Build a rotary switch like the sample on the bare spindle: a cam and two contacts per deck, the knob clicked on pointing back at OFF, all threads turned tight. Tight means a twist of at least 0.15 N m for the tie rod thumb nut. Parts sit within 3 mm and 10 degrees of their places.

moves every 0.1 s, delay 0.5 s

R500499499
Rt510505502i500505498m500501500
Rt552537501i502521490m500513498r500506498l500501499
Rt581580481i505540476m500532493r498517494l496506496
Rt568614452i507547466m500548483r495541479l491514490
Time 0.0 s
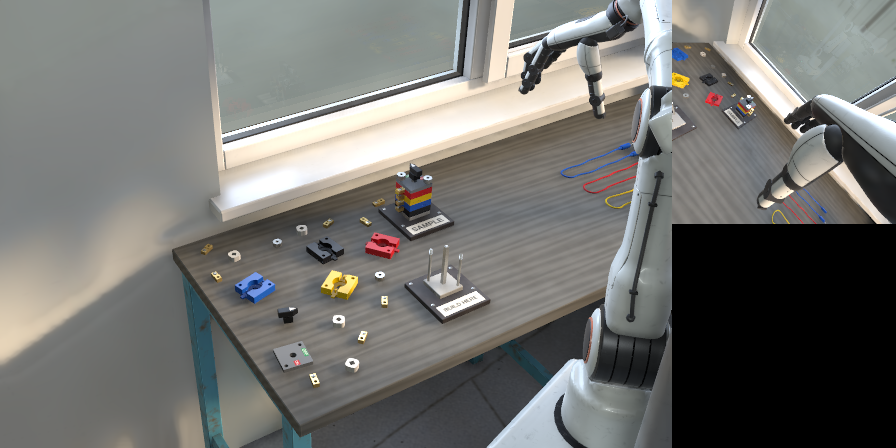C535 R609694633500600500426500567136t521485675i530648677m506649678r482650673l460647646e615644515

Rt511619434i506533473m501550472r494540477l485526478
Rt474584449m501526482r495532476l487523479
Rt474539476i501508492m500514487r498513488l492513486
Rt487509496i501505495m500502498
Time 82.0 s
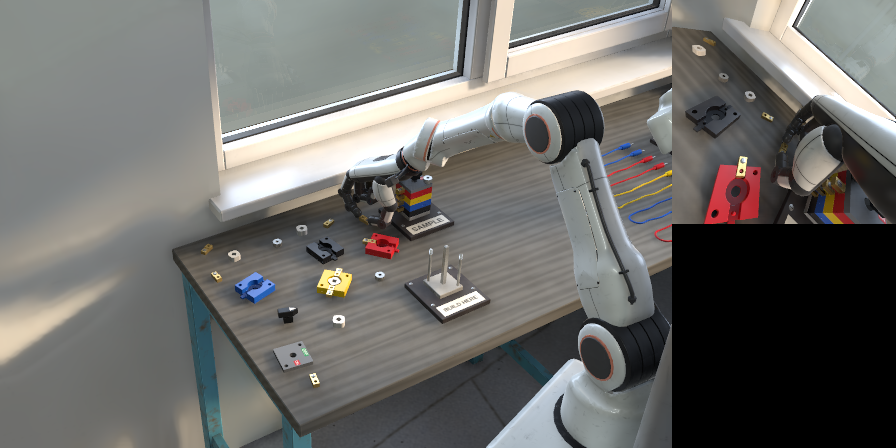C535 R512775641491600500427493568009t524544655i526586657m509563590r486559580l469559573e585662543

R496503494500510500500
R497503494500510500500
R497502494500510500500
R497503495500510500500
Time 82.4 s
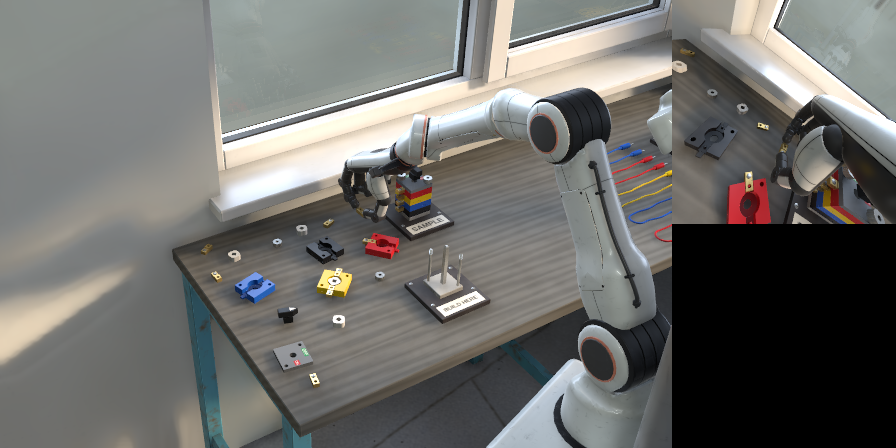C535 R510768639490599501441493581010t524544655i526586657m509564589r486560580l469559572e585657537

R496505495500511500500
R496507494500511500500
R496508494501511500500
R496509494500512499500
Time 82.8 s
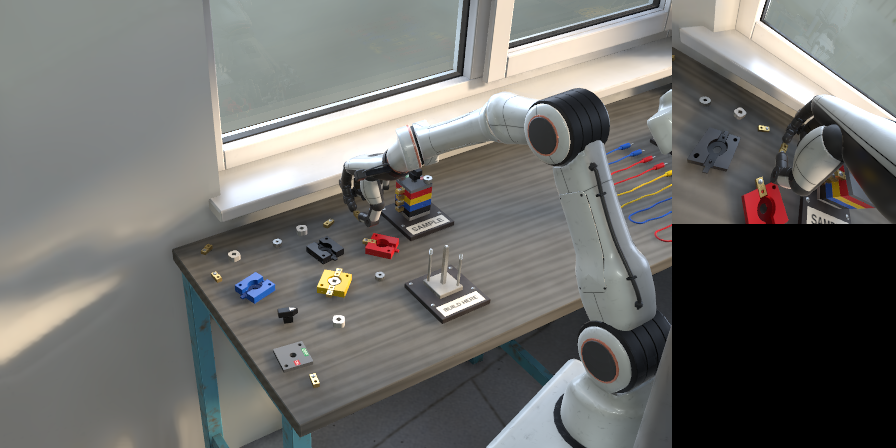C535 R508769636489599502455494589010t524544655i526586657m509564589r486560580l469559572e583656534

R496508495500511500500
R497509496501508500500
R498509497500505500500
R500505498500503500500
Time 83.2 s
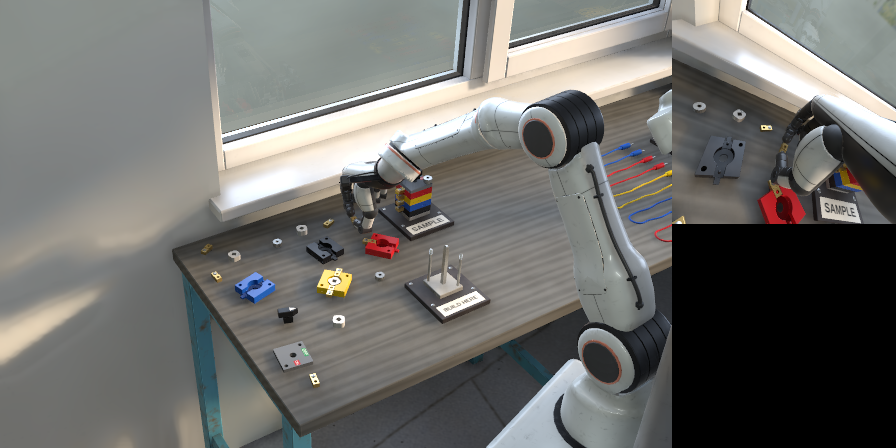C535 R506772634489599503470494595010t524544655i526586657m509564589r486560580l469559572e581656532

hold
R501499499
hold
Rt502507497i501493497
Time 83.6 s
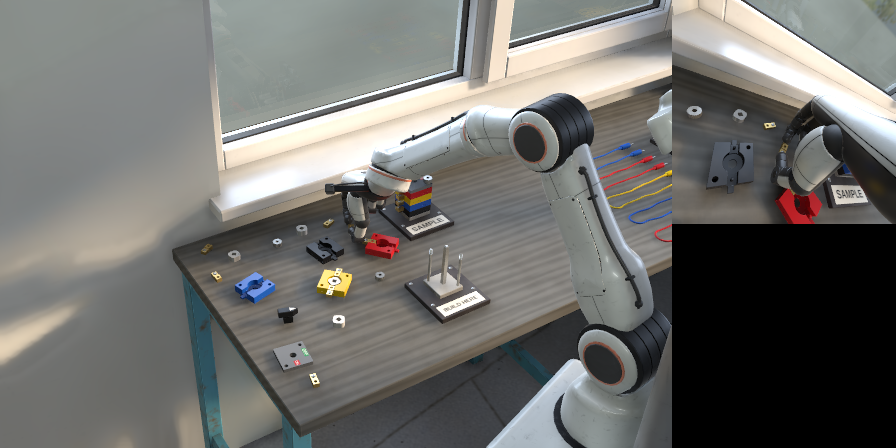C535 R505776632489599505483493598010t524544655i526586657m509564589r486560580l469559572e577657532

Rt500502499i500498499
Rt500499500i500501500
Rt500498500i500502500
Rt500497500i500503500
Rt499495500i499507500m500499505r500498503l501498503
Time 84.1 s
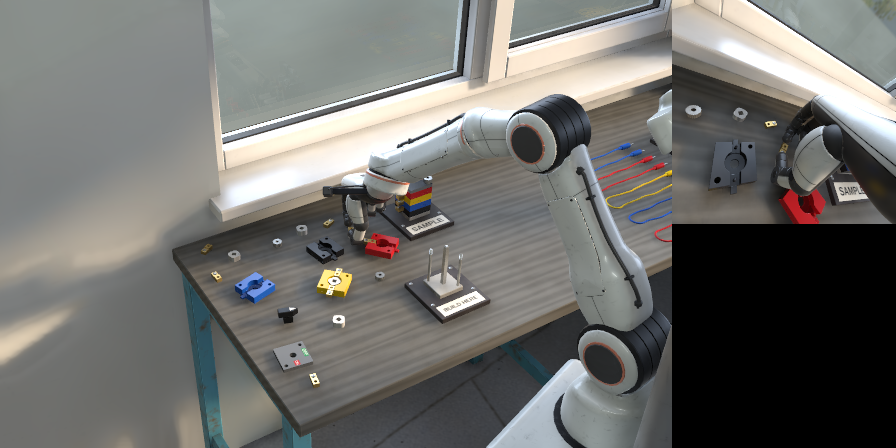C535 R505777632489599505485493599010t524544655i526586657m509564589r486560580l469559572e576658532

Rt499494500i498508500m500499508r500499505l501497508
Rt500496500m500499508r500499505l500499506
Rm499500508r500499509l500499503
Rm499499507l500500502
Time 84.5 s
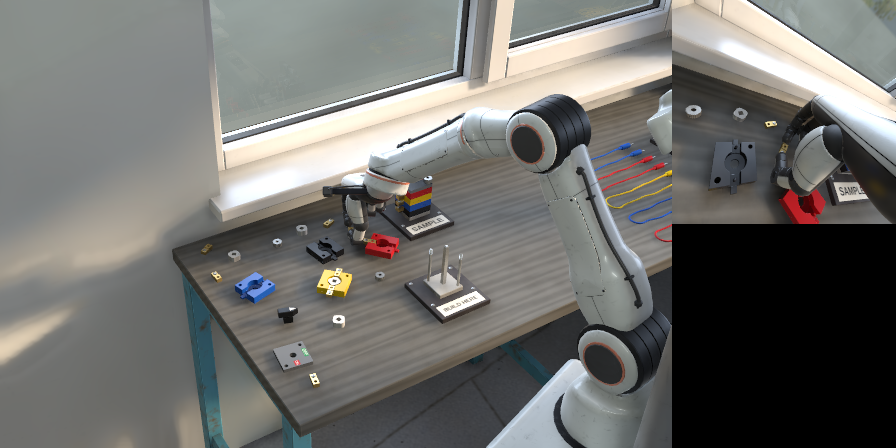C535 R504777632489599505485493599012t524543655i526587657m509564589r486560580l469559572e576658532

Rm500499506r500499506l500500502
Rm500500503l501500502
Rm500500502l501500502
Rl500500502
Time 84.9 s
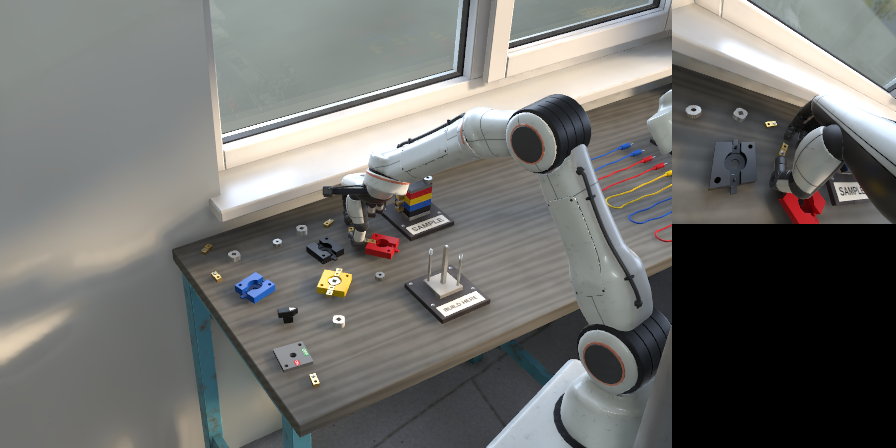C535 R505777632489599505485493599021t524537655i524595657m509563597r486559585l469556579e576658532

Rl500500502
Rl500500502
hold
R501498500l501499501
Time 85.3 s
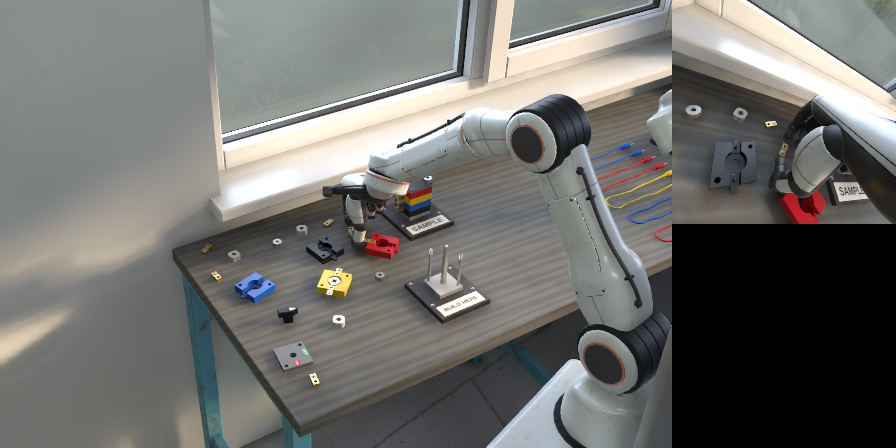C535 R505777632489599505485493599022t524536655i524596657m509562605r486557593l470556582e576658532

R502494500500502502500
R503490500499505504500
R505488499499508508500
R507489499499510510500
R506493499500508508500
R503497500500505504500
hold
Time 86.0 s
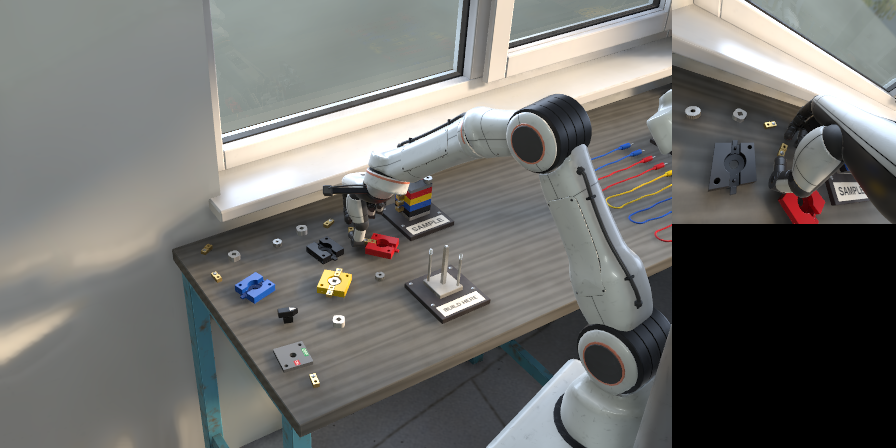C535 R505776632488599505486493599021t524536655i524596657m509562605r486557593l470555585e577657531

hold
hold
hold
hold
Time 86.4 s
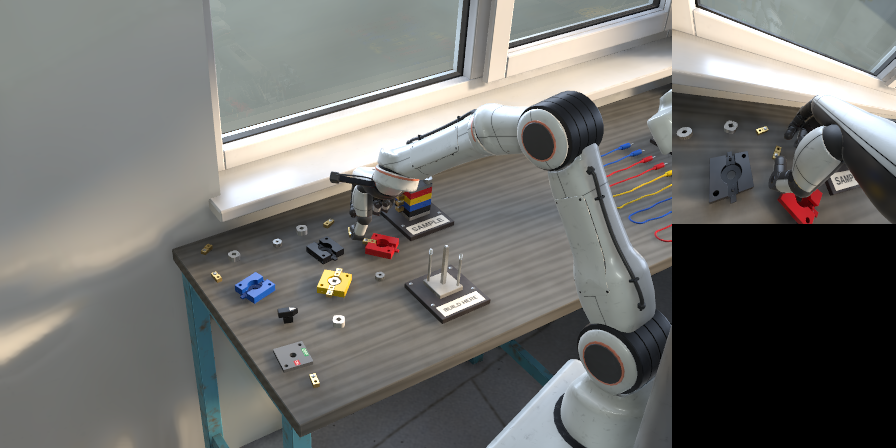C535 R506772632477597506499493600021t524536655i524596657m509562605r486557593l470555585e580655529

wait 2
R499502499500499501500
R497505499500497501500
R496509500500496500500
R496510500500496500500
R497508499
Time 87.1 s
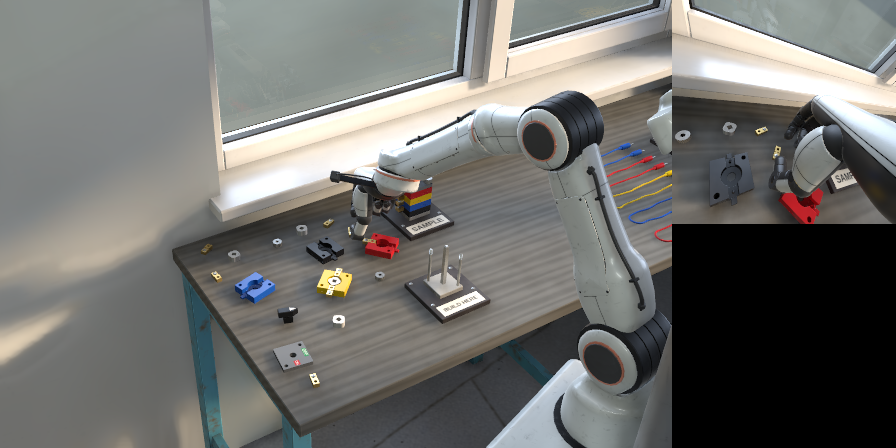C535 R506772632476597506501494600021t524536655i524596657m509562605r486557593l470555585e580655529

R499503499
hold
R501500499
hold
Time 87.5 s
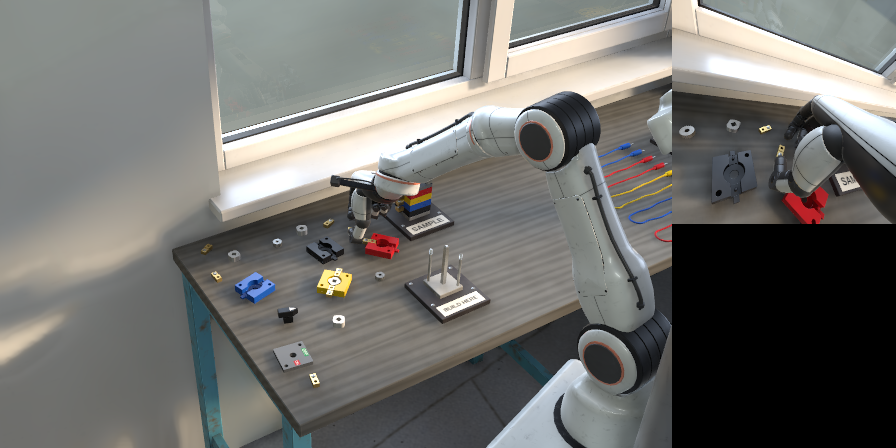C535 R505775632476597505497494600021t524536655i524596657m509562605r486557593l470555585e579656530

R501499500
hold
hold
hold
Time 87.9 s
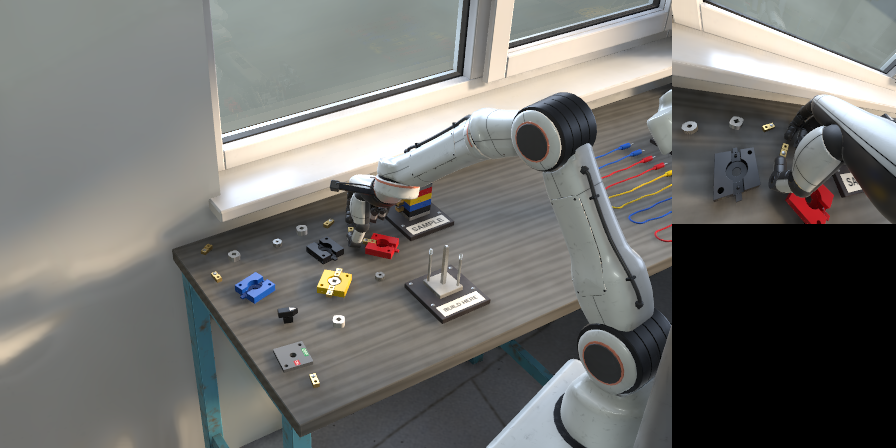C535 R504777632475597505495494600021t524536655i524596657m509562605r486557593l470555585e578657531

hold
Rt500505500i501494500
hold
Ri501494500
Rt500502500i500494500
Ri500494500
Rt500502500i501494500
Rt500503500i501494500
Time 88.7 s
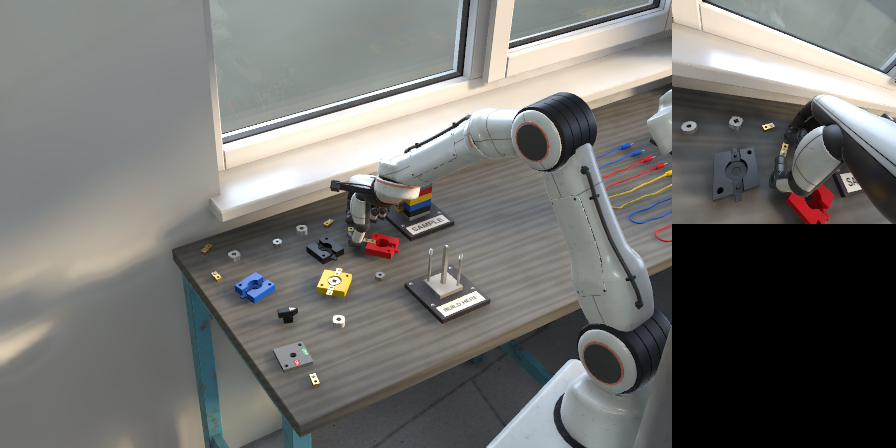C535 R504777632475597505495494600017t524539655i524593657m509562605r486557593l470555585e578657531

Rt500504500i501494500
Rt500502499i500497498
Rt501506497i501494496m500500496r500501497l500501497
Rt501509495i501491494r500500496l501500496
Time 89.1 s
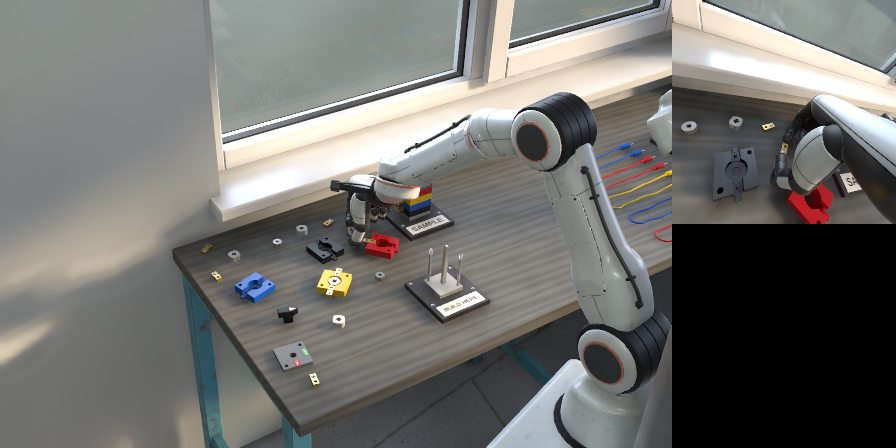C535 R504777632475597505495494600011t524542655i525586657m509562605r486557593l470555585e578657531

Rm500500495r500500496l501501496
Rt501511496i502489495m500500495r500500496l501501496
Rr500500496
Rm500500496r499501496l500501497
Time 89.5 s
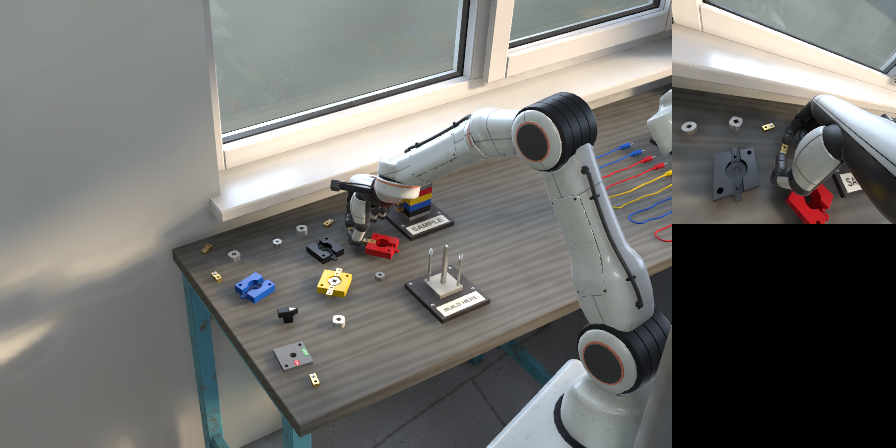C535 R504777632475597505495494600010t524542656i525584658m509562605r486557593l470555584e578657531

Rm500500496r499501496l500501497
hold
Rm500500496r500501496l500501497
hold
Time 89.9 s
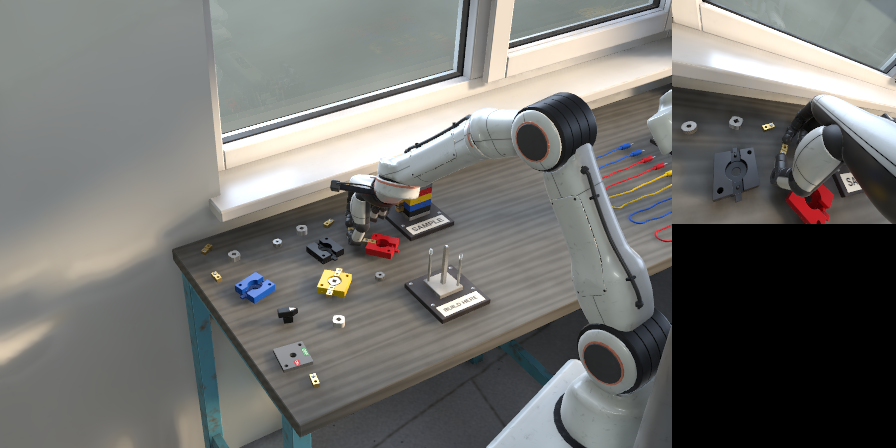C535 R504777632475597505495494600010t524542655i525584657m509562598r486557588l470557579e578657531

R501498499501499500500m500501497r500501497l500501497
R501494499501498500500m500502498r500502498
R503490498500495499500
R507488496500491498500
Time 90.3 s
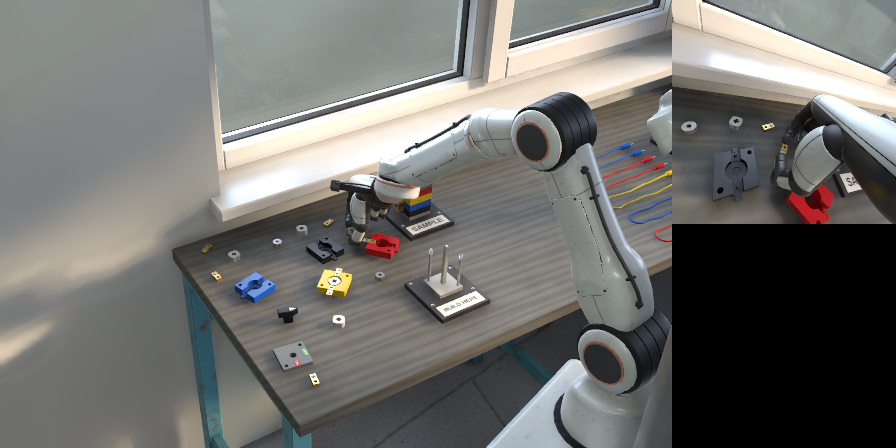C535 R504777632475597505495494600010t524542655i525584658m509562594r486558583l470558575e578657531

R509487494500489497500
R509487494501489497500
R508490494501489498500
R508494494500490498500
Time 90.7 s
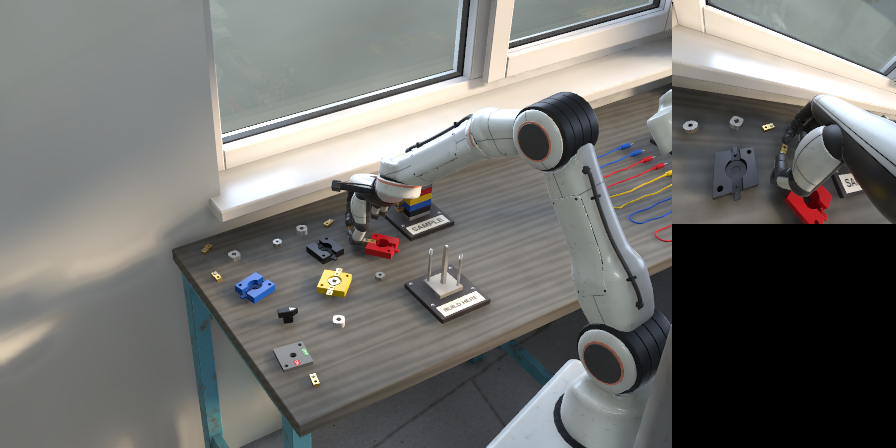C535 R504776632476597505493493600011t524542655i525584658m509564590r486560580l469559572e579656531

R507493496500491498500
R507494495501491497500
R507494494501490497500
R507494494500490498500
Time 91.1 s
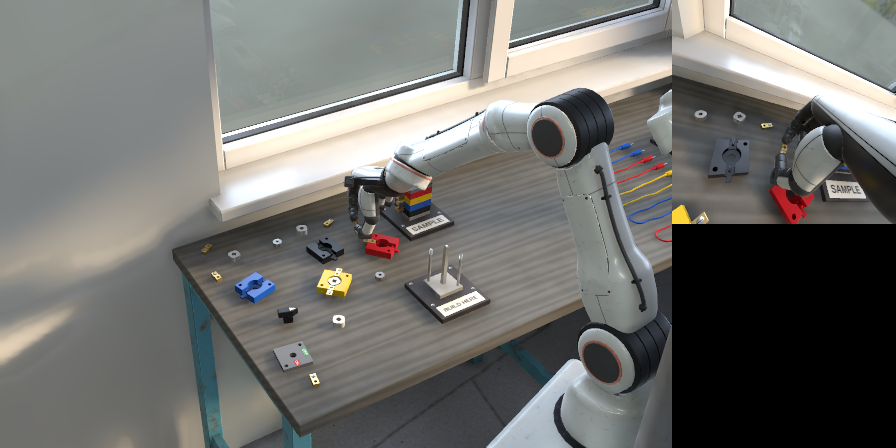C535 R508771629480598503477492597011t524542655i525584657m509564590r486560579l469559572e583653528

R507495494501490498500
R508496494501489498500
R508496494501489498500
R508496494501489498500
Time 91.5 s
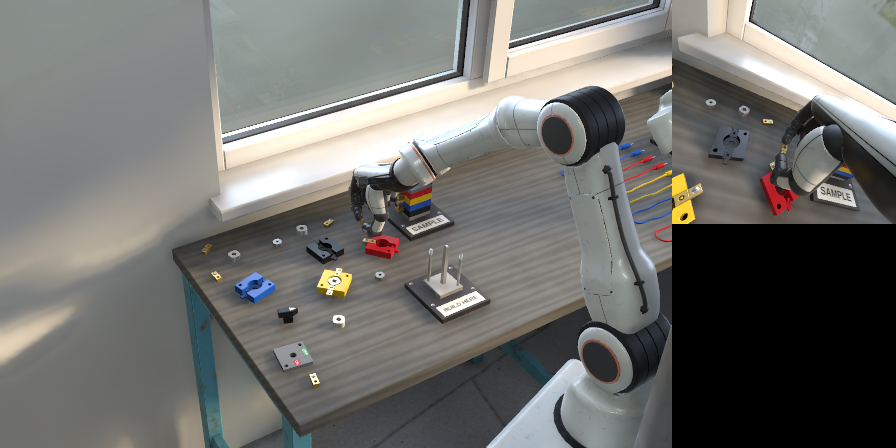C535 R511768627483599501463492593011t524542655i525584657m509564590r486560579l469559572e586652527

R508497493502488498500
R510498493502486498500
R513499491502484497500
R513499491503482497500
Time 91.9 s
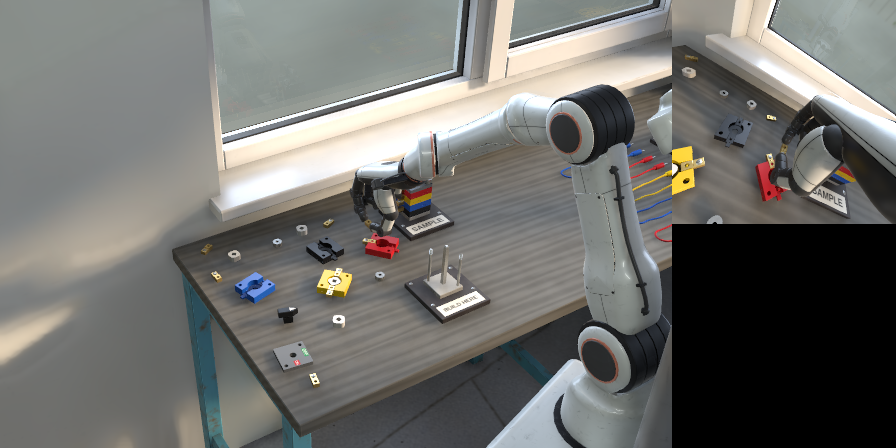C535 R514767625487599501449492586011t524542655i525584657m509564590r486560579l469559572e589650525

R516502489504479497500
R517507487504477497500
R516509488504480497500
R513509491503484498500
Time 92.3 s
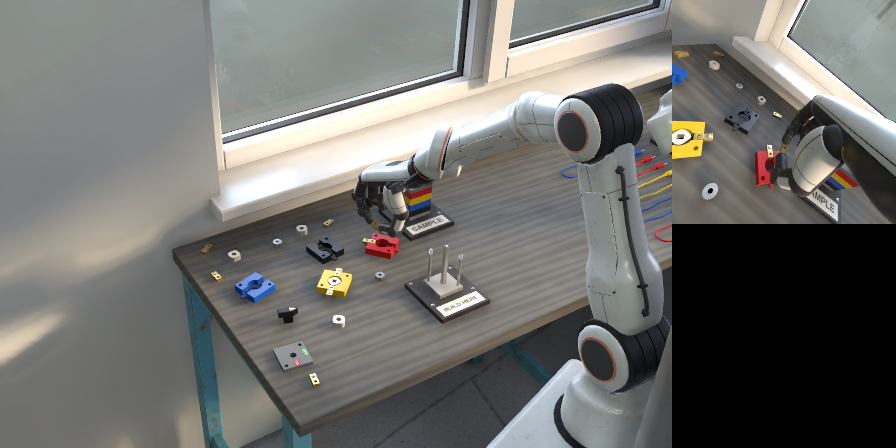C535 R518766622490600502433492574011t524542655i525584657m509564590r486560579l469559572e592649524

R508508494501490499500
R504507497500496500500
R502505499
hold
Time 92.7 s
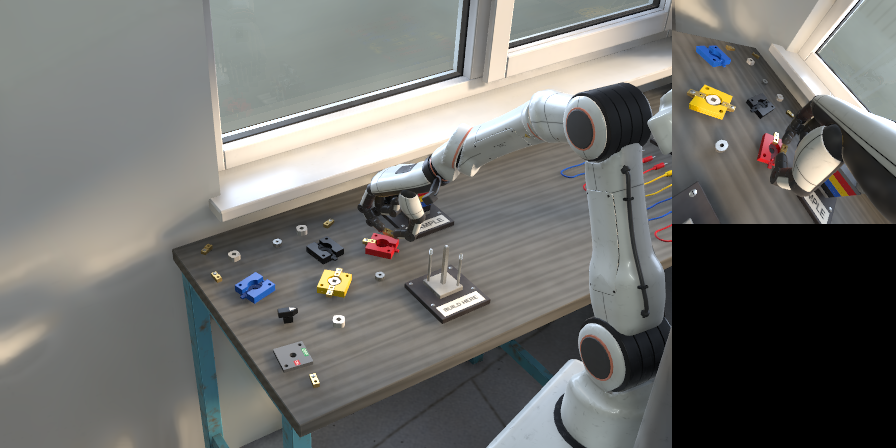C535 R525768618494600506414492550011t524542655i525584657m509564590r486560579l469559572e595649524

hold
R500499499
hold
hold
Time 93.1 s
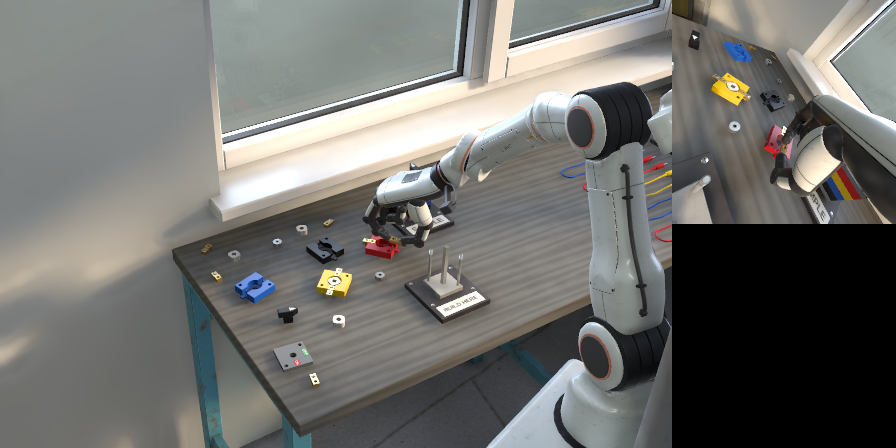C535 R528771616495600508408492538011t524542655i525584657m509564590r486560579l469559572e596649526

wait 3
R501500500500499500500
R501501500
R500502500
R500502499t501512495i501490496m500500499r499501500
R500502499
R501501498
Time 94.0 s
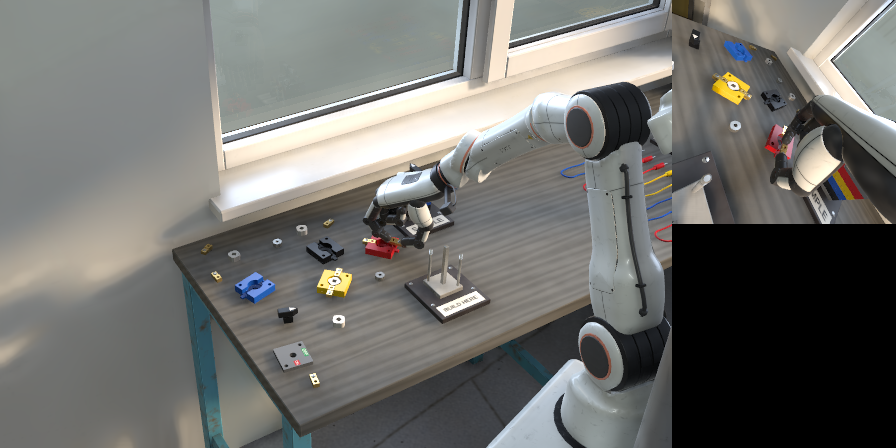C535 R528772616495600508408492538011t524542655i525584657m509564590r486560579l469559572e595649526

R500500498499500500500
R501499499496501501500
R501499500493501503500
R501500501491501504500
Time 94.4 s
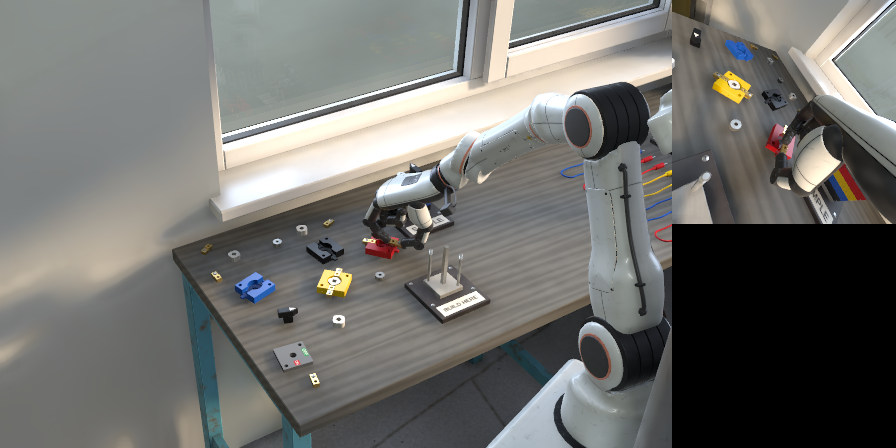C535 R528773616495600508408492538011t524542655i525584658m509564589r486560579l469559572e595650527

R501500501490501504500
R501500501489501504500
R501500501489502505500
R501501501491501504500
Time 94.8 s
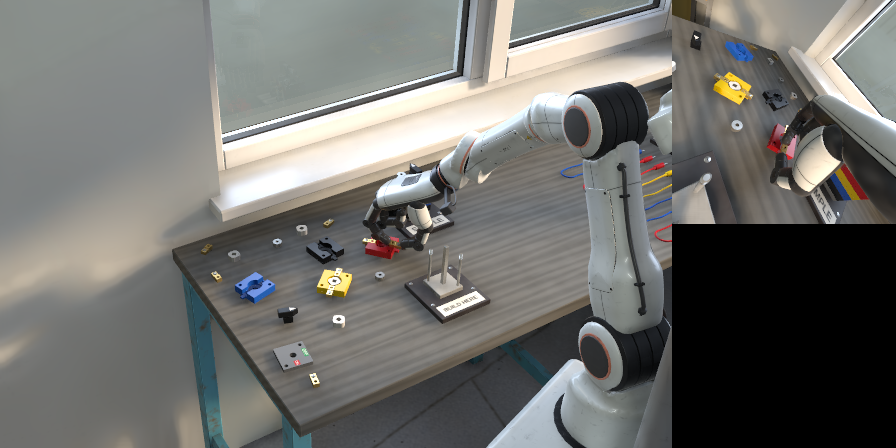C535 R528773615494600504408493539010t524543655i525584658m509564589r486561580l469559572e595650528

R501502501493500503500
R501503501495500502500
R501502500
Ri502489494
